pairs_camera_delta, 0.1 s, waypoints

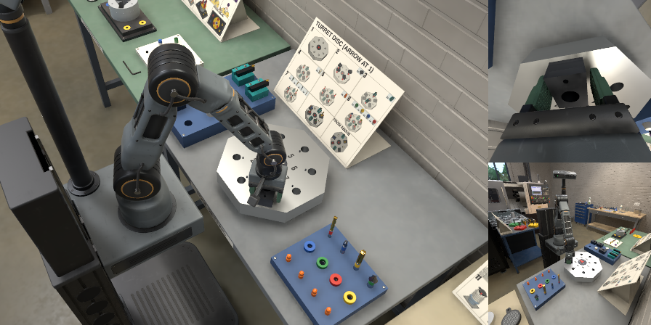R 63 84 1290, -2 63 78, -97 -19 13, 64. Base. Camera 1153, 2 -62 -78

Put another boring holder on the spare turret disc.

position x=-2 y=-34 z=-27 rotation rx=+0.0 ry=+0.2 rz=+0.0 | base forward=+0 left=+0 turn_left=+0.0
